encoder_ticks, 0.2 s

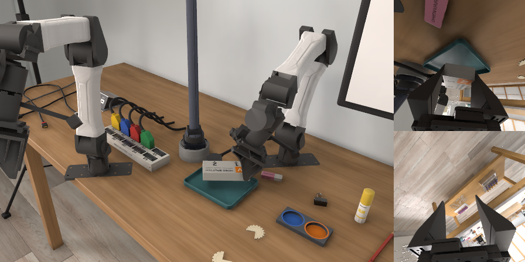R joints -20 -10 94 66 95 55, 360 -389 228, 44 -26 -86, 89 28 37, 68. L joints 44 -27 141 46 66 -49, 179 129 55, -6 -51 -86, 99 -14 1, 60. Camera 925 -101 618, -86 10 -49, 11 99 1
1819,1930,3112,2803,3133,2677,68,2554,1740,3657,2567,2801,1485,60

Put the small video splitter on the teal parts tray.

1819,1930,3112,2803,3133,2677,68,2554,1744,3664,2557,2801,1485,50
